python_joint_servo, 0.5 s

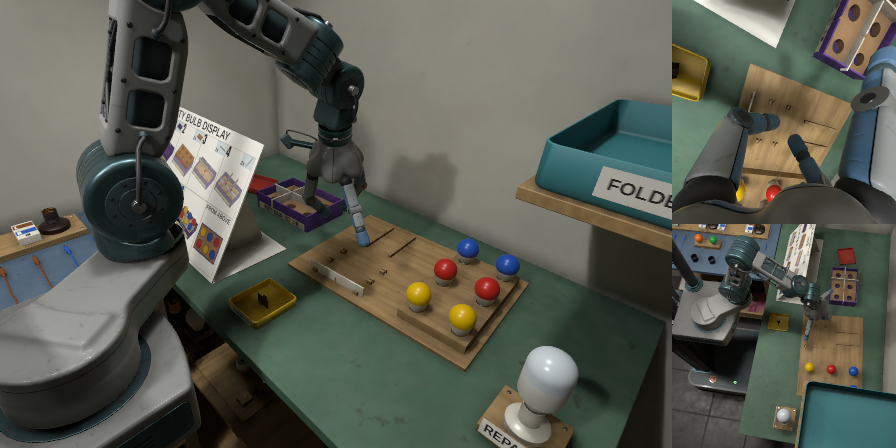R joints -35 48 11 119 -13 42 17, 562 72 145, 17 13 -98, 93 -36 11, 22, tips 0 -20 157, 124 0 139, 0 21 157, -124 0 138. Torso joints 590. Base. Camera 40 -422 533, 63 59 -51, 70 -72 3
arm.servo_j([-0.608, 0.832, 0.185, 2.069, -0.221, 0.740, 0.300])
arm.gripper.move(0.022)
arm.move_thumb(0.000, -0.020, 0.157)
arm.move_index(0.124, 0.000, 0.139)
arm.move_middle(0.000, 0.021, 0.157)
arm.move_ring(-0.124, 0.000, 0.138)
torso.move(0.590)
base.move(0.000, 0.000, 0.000)

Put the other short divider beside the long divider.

arm.servo_j([-0.567, 0.871, 0.257, 2.120, -0.054, 0.742, -0.225])
arm.gripper.move(0.023)
arm.move_index(0.123, 0.000, 0.138)
arm.move_middle(0.000, 0.021, 0.158)
arm.move_ring(-0.123, 0.000, 0.138)
